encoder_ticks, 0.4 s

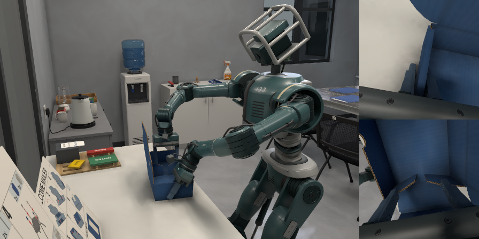R joints 85 29 -97 91 86 -80 -29, 477 -104 79, 0 2 -100, 100 3 0, 83. L joints 80 30 -110 105 39 -69 91, 502 106 20, 55 5 -84, -1 -100 -6, 15. Torso joints 405. Base. Camera 696 1235 635, -20 -94 -26, -98 21 -2
3015,2379,948,3089,3027,1135,1717,83,2960,2384,797,3241,2492,1257,3086,15,405,0,0,2048

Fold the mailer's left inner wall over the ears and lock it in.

3005,2379,939,3087,3020,1141,1717,84,2975,2390,803,3250,2510,1272,3102,38,402,0,0,2048
